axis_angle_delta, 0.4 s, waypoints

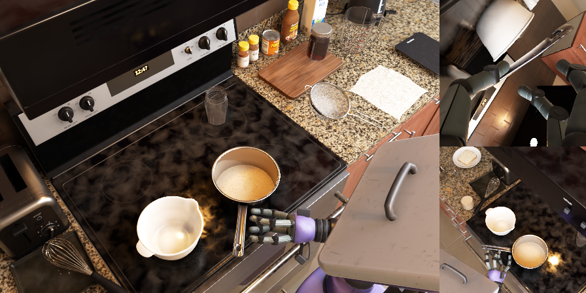R 282 257 1027, 72 69 0, -48 50 72, 57, tips 18 -11 147, 18 62 147, -18 15 147, -18 -59 147. Camera -52 638 1975, 48 -39 -78, -64 -77 -1

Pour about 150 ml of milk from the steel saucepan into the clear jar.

position: 0.1 0.1 -0.4; gripper: 5.8; index: 0.0 0.0 0.0; middle: 0.0 0.0 0.0; ring: 0.0 0.0 0.0
